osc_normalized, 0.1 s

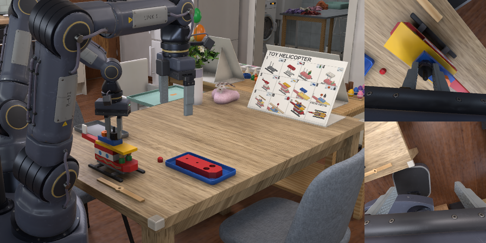R 385 -203 357, 0 0 -100, 0 -100 0, 110. L 400 252 130, 0 0 -100, -79 61 0, 25. Base. Camera -161 -1186 693, 47 82 -32, 87 -50 0

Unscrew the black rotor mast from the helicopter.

[0.000, 0.000, 0.000, 0.000, 0.000, 0.000, -1.00, 0.000, 0.000, 0.000, 0.000, 0.000, 0.328, 0.73, 0.000, 0.000, 0.000]
